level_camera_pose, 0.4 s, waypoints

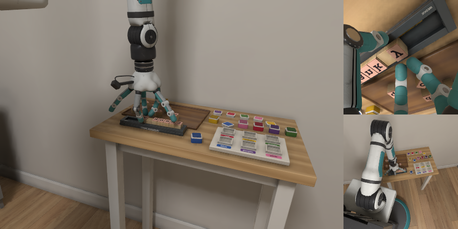R -74 283 741, 4 100 5, 34 -6 94, 32, tips 0 -39 147, 112 -36 129, 10 13 147, -9 13 147, -112 -36 129. Base. Camera 328, 2 36 93, 100 -4 0
R481571435504600505534494594032t500500500i500500500m500500500r500500500l500500500 B500500500

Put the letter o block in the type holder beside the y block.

R486562442504600502561496579032t500500499i500500501m499501500r499500500l500500501
